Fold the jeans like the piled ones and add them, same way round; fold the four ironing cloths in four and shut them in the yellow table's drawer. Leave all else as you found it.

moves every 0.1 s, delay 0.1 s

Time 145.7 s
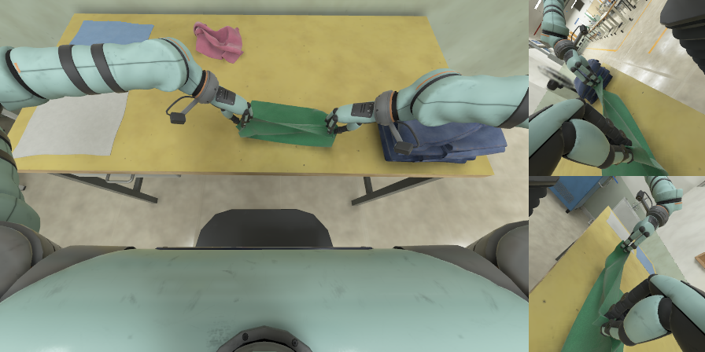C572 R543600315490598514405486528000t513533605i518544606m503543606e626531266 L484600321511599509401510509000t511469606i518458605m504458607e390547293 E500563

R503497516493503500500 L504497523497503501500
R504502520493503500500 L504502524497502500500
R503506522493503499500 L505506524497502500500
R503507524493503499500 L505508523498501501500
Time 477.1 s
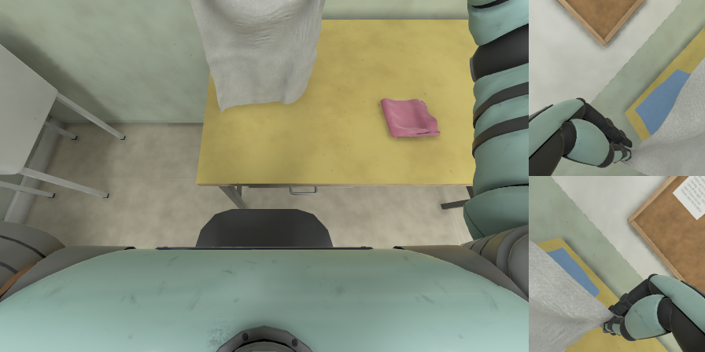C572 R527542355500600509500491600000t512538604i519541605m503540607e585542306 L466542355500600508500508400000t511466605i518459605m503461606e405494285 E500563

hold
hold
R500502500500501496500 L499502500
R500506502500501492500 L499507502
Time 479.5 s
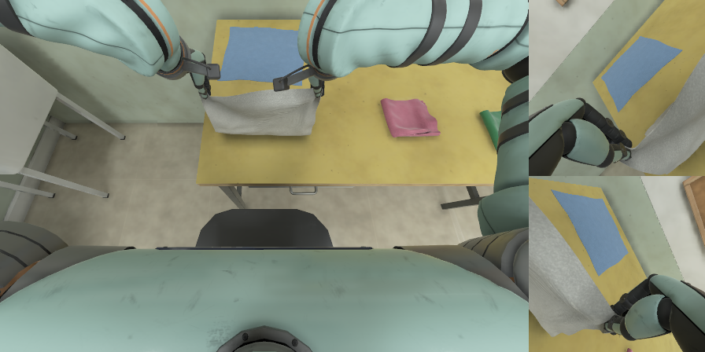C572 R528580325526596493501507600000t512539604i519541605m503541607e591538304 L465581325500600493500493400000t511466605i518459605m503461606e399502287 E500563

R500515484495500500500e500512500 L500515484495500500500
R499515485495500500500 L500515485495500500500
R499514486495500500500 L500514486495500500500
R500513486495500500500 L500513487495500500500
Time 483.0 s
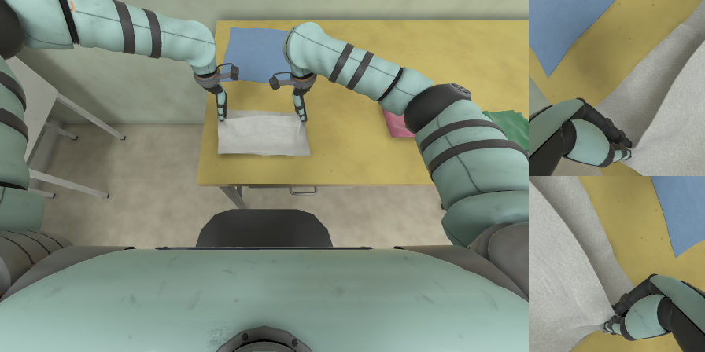C572 R528617337526573437501565576000t512539604i519541605m503541607e578568304 L465617337500577436500436423000t511465605i518459605m503461606e414531305 E500563

R501511511493500500500 L501511511493500500500
R500509509495500500500 L501509509495500500500
R500505505497499500500 L500505504497500500500
hold
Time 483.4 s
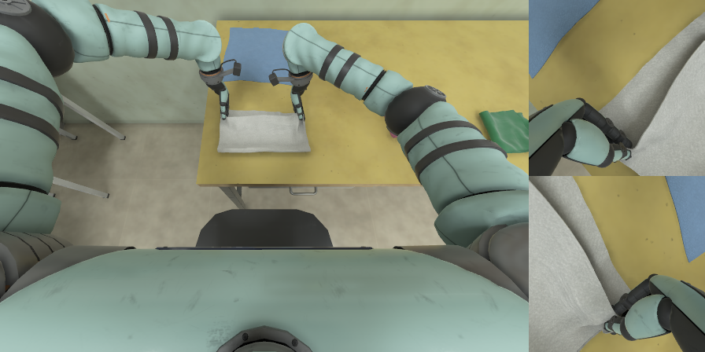C572 R528622341526566430501572569000t512539604i519541605m503541607e571570304 L466622342500570428500428430000t511465605i518459605m503461606e420539308 E500563

R500498498501500500500 L500498499
hold
hold
R500498499
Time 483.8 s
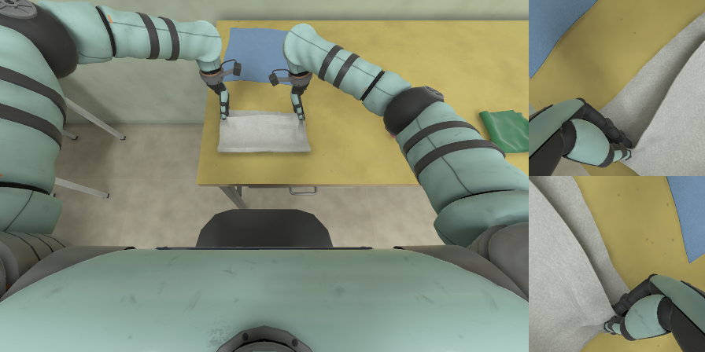C572 R528622342526567430501572569000t512539604i519541605m503541607e570571305 L465622342500569428500428431000t511465605i518459605m503461606e420540308 E500563

hold
hold
hold
hold
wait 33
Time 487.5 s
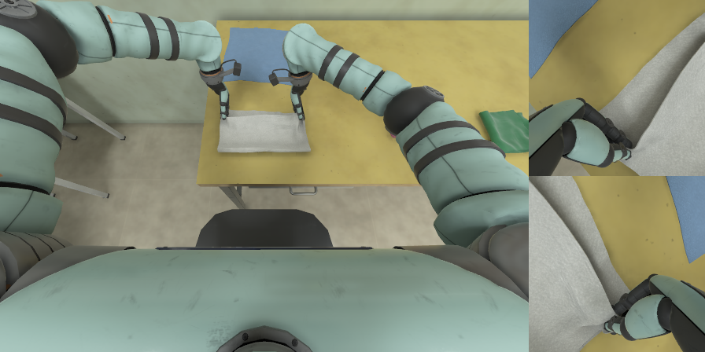C572 R528622342526567430501572569000t512539604i519541605m503541607e570571305 L465622342500569428500428431000t511465605i518460605m503461606e420540308 E500563

Li497522487
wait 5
R501499500 L500499502
R501499502 L500499505
R501499503 L500500507
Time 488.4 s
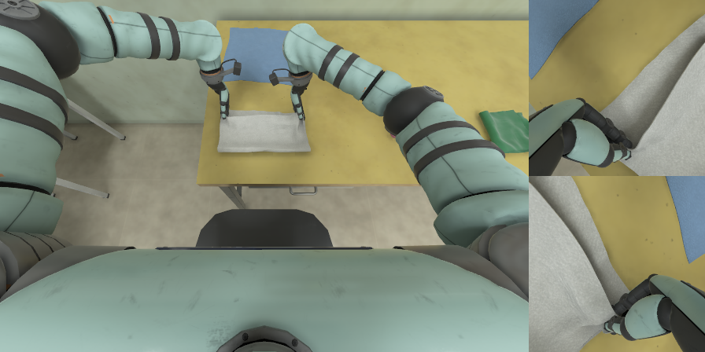C572 R528622342526567430501572569000t512539604i519541605m503541607e570571305 L465622343500569428500428431000t511465605i518460605m503461606e421540308 E500563

R502499503 L500500508
R502499502 L500500507
R502499502 L500499506
L500499503
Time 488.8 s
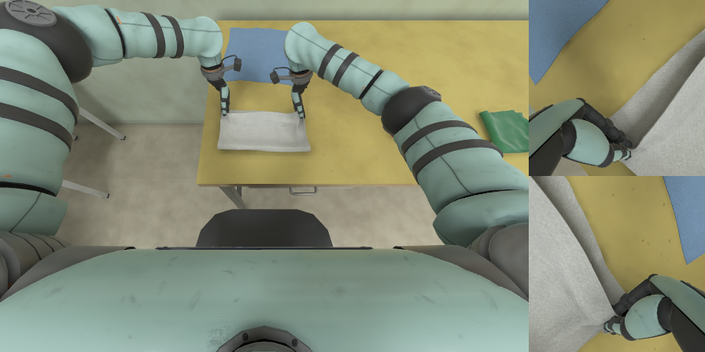C572 R528623344526567430501572569000t512539604i519541605m503541607e569571305 L465623347500569428500428431000t511465605i518460605m503461606e423543309 E500563

hold
hold
hold
hold
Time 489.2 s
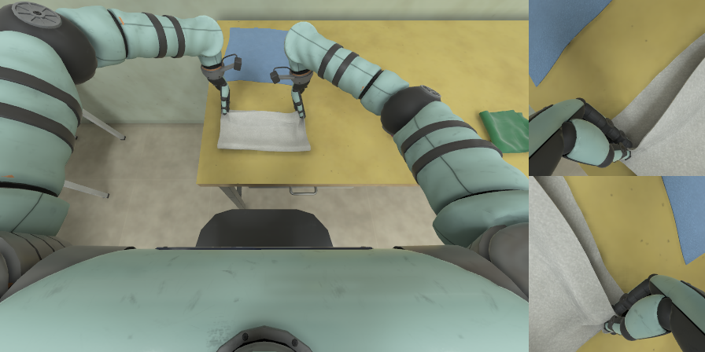C572 R529623344526567430501572569000t512539604i519541605m503541607e569571305 L465623348500569428500428431000t511465605i518460605m503461606e424543309 E500563

R500499499507501502500t505528483i495478487m502487491 L500499499507500500500t506469482i497519489m502511493
R500500500514501504500t503512493i498492496m501499496 L499499500514500500500t504485492i499505496m501499497e489485498
R501499500516501504500t501487500i499511500m500515499 L499499499517500500500t502510500i500484502m500485500
R501499500516501504500t501476501i499524500m500524499e517513489 L500499499517500500500t502523501i501473502m500474500
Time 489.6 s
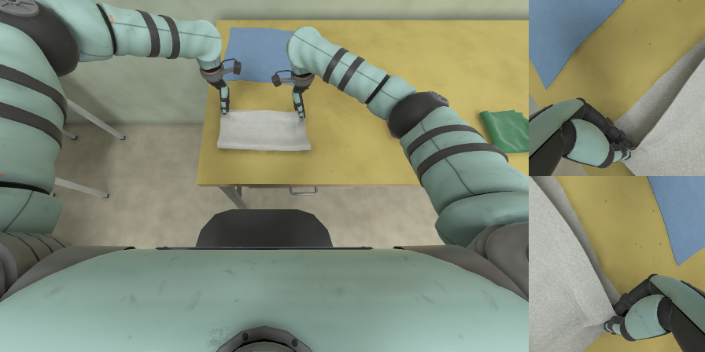C572 R528623345523577440499562579000t512539603i519542605m503542606e573572303 L465624348500579438500438421000t511465604i518460604m503459605e421539308 E500563

R501499500516501505500t501472502m501523500 L500499500516500500500t503525500i499475500m500476500
R500499500516502505500t500478501i499518499m501515499 L499499500516500500500t501518500i499484499
R500500500516502504500t500491500i499507500m501505499 L500499500517500500500t500507499i499495499m501494499
R501499501516501504500i500502500 L500499500517500500500t500501500i500499500m500499500
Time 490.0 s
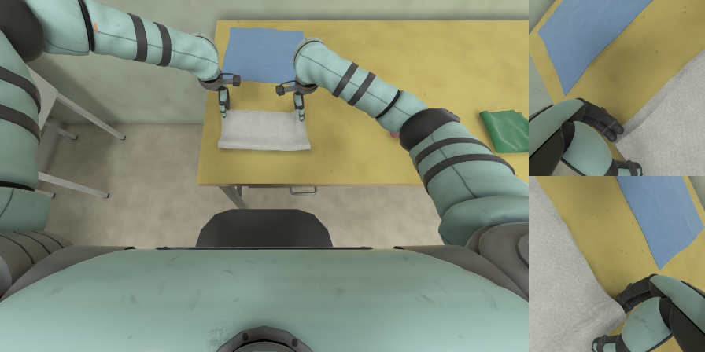C572 R528624346516590461498540591040t513513605i518565605m504566605e581577298 L465624350500592460500460408040t513487604i517434605m503434605e417533307 E500563

R501499500516501504500 L499499500516501500500
R501499500516501504500t500501500i500499500 L499499500516501500500
R500499500516501504500 L500499500516500500500
R501499500516502504500 L500499500517500500500
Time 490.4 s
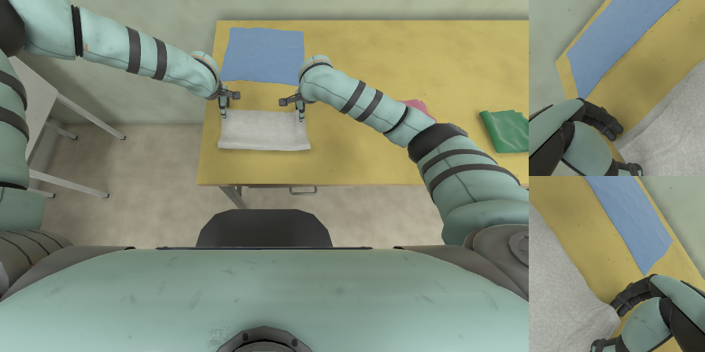C572 R528624348510598484497516599041t513513605i518566605m504566605e588582293 L465625351499599484499484401041t513487604i517434605m503434605e414530306 E500563

R501499499516502504500 L500499500517500500500
R500498499517501504500 L500498499516500500500
R501498499517501504500 L499499498516500499500
R501499499515501504500 L499499499516500499500
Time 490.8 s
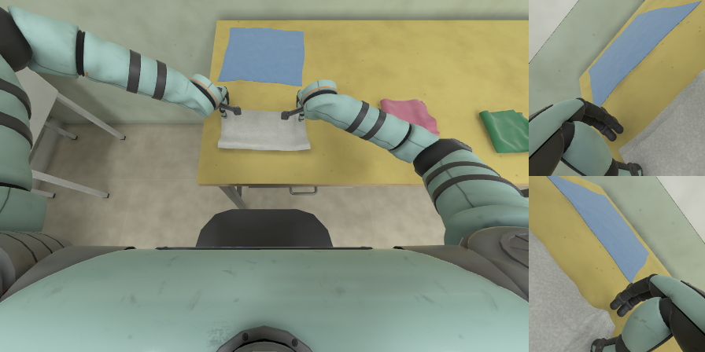C572 R529624349503600509499491600040t513513605i518566605m504566605e593586287 L465625352499600509499509400041t513487604i518434605m503434605e411535305 E500563

R503499505509501502500 L499498505510500500500e499509500
R505499512 L498499511e504501502
R506499516501500500500 L497499515e505500502
R507499516 L497499516e504500502
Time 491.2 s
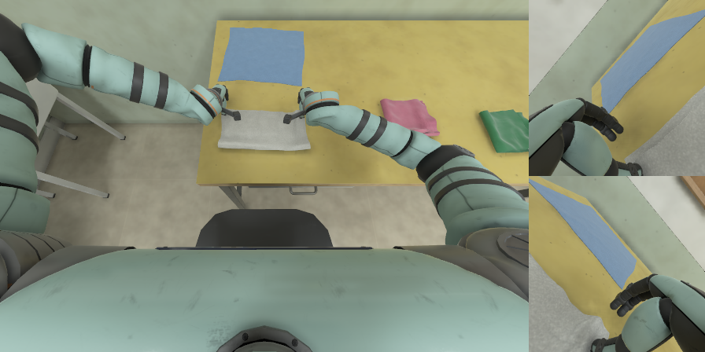C572 R530624353501598520501480598040t513513605i518566605m504566605e595588284 L464625356500598521499521402041t513487604i518434605m503434605e409539305 E500563

R507498516 L498498515e505501502
R506497515 L498497514e505501502
R504491511 L498491512e503496501
R503485508 L498486508e501492500
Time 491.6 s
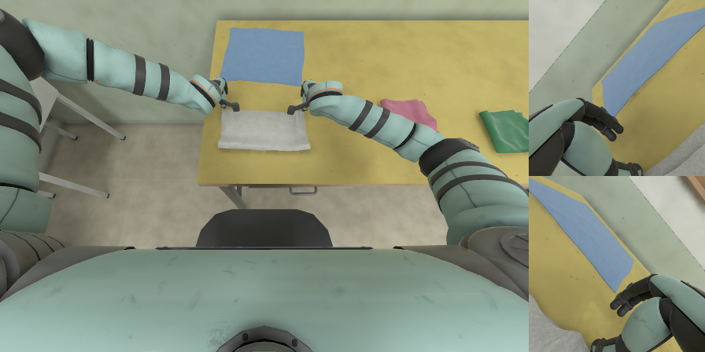C572 R533624360501598520501480598040t513513605i518566605m504566605e595585286 L463624363500598520499520402041t513487604i518434605m503434605e411539305 E500563

R502479504 L499479504e499487499
R501478500 L500478500e498485498
R500485499 L500485498e499491499
Le501497500
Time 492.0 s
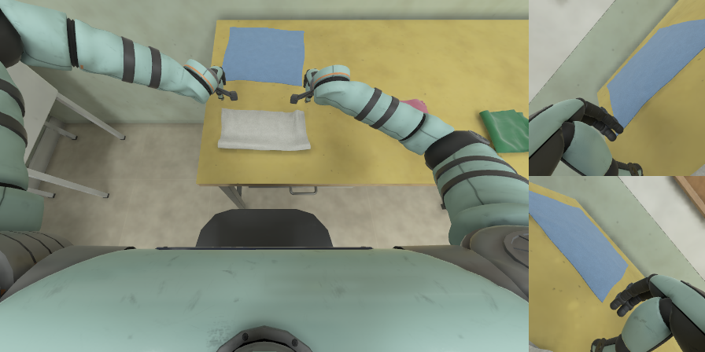C572 R533616362500598521501479598040t513513605i518566605m504566605e596581288 L463616365500598521499521402041t513487604i518434605m503434605e410533305 E500563

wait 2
L500499499
hold
R500498496500498500500t500494500i500506500m500505500 L501498499500502500500t500506500i500495500m500495500
R499496491499494500500t500488500i500511500m500511500 L502496498499506500500t500511500i500489500m500489500
